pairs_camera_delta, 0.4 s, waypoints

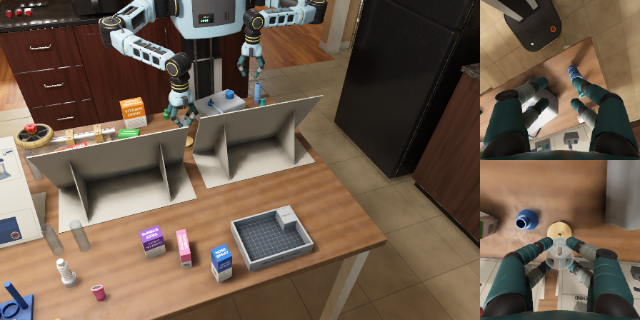R -210 -146 1305, -3 75 66, 89 -28 36, 18, tips 19 -18 130, 19 17 131, -19 16 130, -19 -17 131. L 45 -377 1511, -3 75 66, 99 11 -7, 34, tips 19 25 131, 19 -25 131, -19 -25 131, -19 25 130. Base. Camera 1731, 3 -75 -66

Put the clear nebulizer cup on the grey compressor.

R: position x=+35 y=-85 z=-18 rotation rx=+0.7 ry=-3.6 rz=-2.3 grip=-15 thumb thumb_x=+0 thumb_y=+13 thumb_z=-5 index index_x=+0 index_y=-21 index_z=-9 middle middle_x=+0 middle_y=-19 middle_z=-9 ring ring_x=+0 ring_y=+21 ring_z=-9 | L: position x=+0 y=+0 z=+0 grip=+1 thumb thumb_x=-1 thumb_y=+1 thumb_z=+0 index index_x=+0 index_y=+0 index_z=+0 middle middle_x=+0 middle_y=+0 middle_z=+0 ring ring_x=+0 ring_y=+0 ring_z=+0 | base forward=+0 left=+0 turn_left=+0.0
